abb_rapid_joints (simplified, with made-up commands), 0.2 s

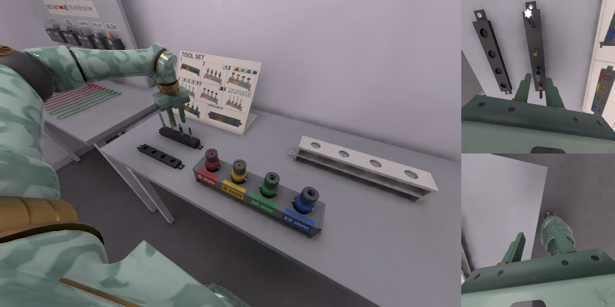R joints 115 94 -80 131 -128 141 52, 314 -402 1053, 0 0 -100, -92 -40 0, 55. L joints 126 64 -124 84 -108 98 -124, 517 464 965, 0 1 -100, 94 -34 0, 28. Torso joints 274. Base. Head 28 46. Camera 164 39 1310, 61 33 -72, 48 -88 0
T_ROB_R: MoveAbsJ [115.2,93.7,-80.2,131.3,-128.2,140.7,52.4], v10, fine, tool0;
T_ROB_R: g_MoveTo 55.1;
T_ROB_L: MoveAbsJ [126.5,63.9,-123.7,83.7,-108.1,98.4,-124.5], v10, fine, tool0;
T_ROB_L: g_MoveTo 28.4;
Set_torso [274.1];
Set_base [0.0,0.0,0.0];
Set_head [28.5,45.8];

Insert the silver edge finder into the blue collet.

T_ROB_L: MoveAbsJ [123.1,64.1,-123.0,83.7,-107.5,94.7,-122.7], v150, fine, tool0;
Set_head [28.3,45.8];
